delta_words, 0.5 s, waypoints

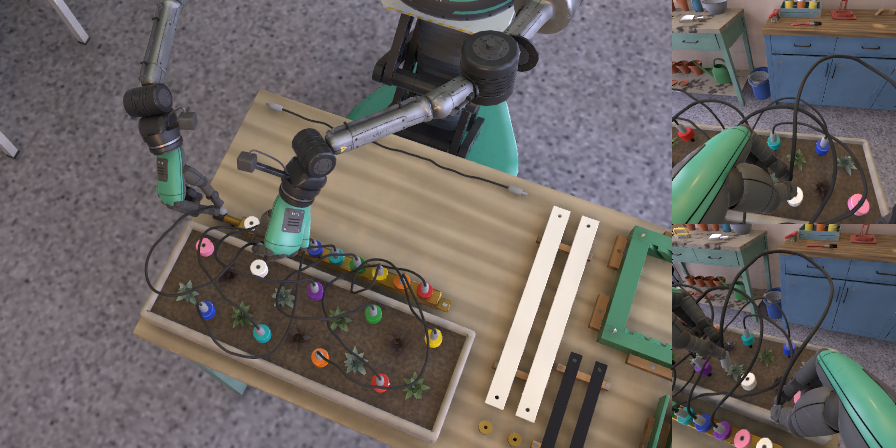R -303 1212 511, 57 81 -12, -38 14 -91, 0, tips 16 40 125, 17 55 127, 7 45 65, -10 42 58, -22 41 53. L -218 1189 429, -53 84 10, -3 -14 99, 0, tips 15 -40 125, 16 -56 127, 7 -44 68, -10 -41 61, -22 -40 55. Base. Camera 1413, -6 93 36, 100 7 0

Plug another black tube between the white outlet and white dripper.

R right 2 down 33 near 4 tipnear 7 tipleft 2 open 1t501510497i502488496m500500500r500500500l500499500 L left 12 down 55 near 3 tipnear 7 tipleft 4t501491497i502513496m500500499r500499498l500500499 B500500500
